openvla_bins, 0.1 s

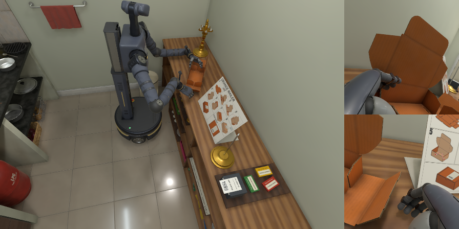R 128 -184 1575, 3 26 96, 96 25 -9, 44, tips 14 17 124, 21 76 125, 4 76 125, -13 78 121, -27 80 109. L 216 -460 1753, -15 93 -32, -93 -3 36, 90, tips 19 -2 125, 21 -107 124, 4 -107 124, -12 -110 121, -28 -106 101. Base. Camera 1186, 7 -59 -80

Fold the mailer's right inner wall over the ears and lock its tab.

131 128 131 128 128 128 118 128 128 128 128 128 128 128 128 128 128 128 128 128 128 128 128 128 128 128 128 128 227 128 128 128 128 128 128 128 128 128 128 128 128 128 128 128 128 128 128
